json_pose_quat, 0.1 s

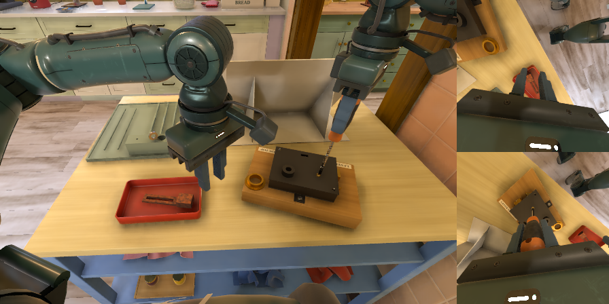R 501 -59 229, -1 0 -100, -94 35 1, 33. L 338 140 172, 1 0 -100, -91 41 -1, 25. Base. Head 19 42. Camera 108 28 460, 70 25 -67, 33 -94 0
{"right": {"position": [0.501, -0.059, 0.229], "rotation": [0.001, 0.568, -0.823, -0.004], "gripper": 0.033}, "left": {"position": [0.338, 0.140, 0.172], "rotation": [0.003, -0.544, 0.839, -0.002], "gripper": 0.025}, "base": [0.000, 0.000, 0.000], "head": [0.340, 0.733]}

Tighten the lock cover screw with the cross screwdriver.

{"right": {"position": [0.502, -0.059, 0.229], "rotation": [0.002, 0.742, -0.671, -0.003], "gripper": 0.000}, "head": [0.338, 0.732]}
